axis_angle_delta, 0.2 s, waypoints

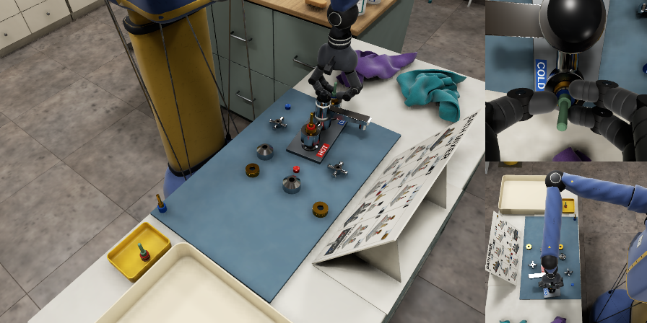R 598 110 98, 0 0 -100, -95 -30 -1, 10, tips 0 -21 159, 15 12 161, -15 12 161. Camera 1189 -670 885, -54 39 -74, 64 76 -7

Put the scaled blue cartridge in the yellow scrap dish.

position: 0.0 0.0 0.0; gripper: 0.6; thumb: 0.0 0.1 0.0; index: 0.0 -0.3 -0.1; middle: 0.0 -0.3 -0.1
